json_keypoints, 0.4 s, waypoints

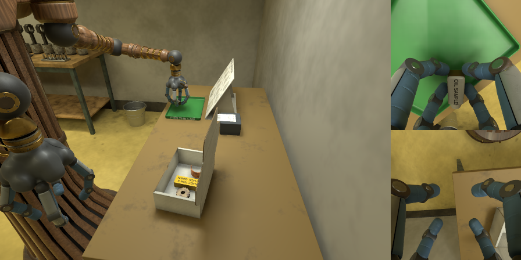R 437 -334 228, 0 0 -100, 71 70 0, 80, tips 0 -50 179, 49 0 178, 0 50 179, -49 0 179. L 461 599 59, 0 1 -100, 2 -100 -1, 38, tips 0 28 178, 28 -1 177, 1 -30 178, -30 1 178. Base. Camera 831 -591 659, -18 82 -55, 98 21 -1
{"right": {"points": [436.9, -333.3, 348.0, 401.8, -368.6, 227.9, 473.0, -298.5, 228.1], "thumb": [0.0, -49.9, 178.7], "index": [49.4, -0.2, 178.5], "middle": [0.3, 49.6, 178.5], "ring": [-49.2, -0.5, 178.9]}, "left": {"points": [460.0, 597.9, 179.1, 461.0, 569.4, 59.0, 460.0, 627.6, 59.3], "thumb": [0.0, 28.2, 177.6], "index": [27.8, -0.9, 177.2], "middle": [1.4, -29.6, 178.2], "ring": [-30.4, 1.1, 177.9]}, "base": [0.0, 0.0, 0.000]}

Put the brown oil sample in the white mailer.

{"right": {"points": [436.7, -333.8, 347.9, 401.8, -368.5, 227.7, 472.7, -298.8, 228.1], "thumb": [0.0, -50.1, 178.6], "index": [49.5, -0.2, 178.4], "middle": [0.2, 49.2, 178.6], "ring": [-49.2, -0.4, 178.8]}, "left": {"points": [460.1, 598.3, 214.5, 460.8, 577.1, 94.4, 460.1, 620.2, 94.6], "thumb": [0.0, 19.2, 173.5], "index": [15.7, 3.2, 172.1], "middle": [-4.6, -13.5, 171.0], "ring": [-14.4, -3.8, 170.9]}, "base": [0.0, 0.1, 0.000]}
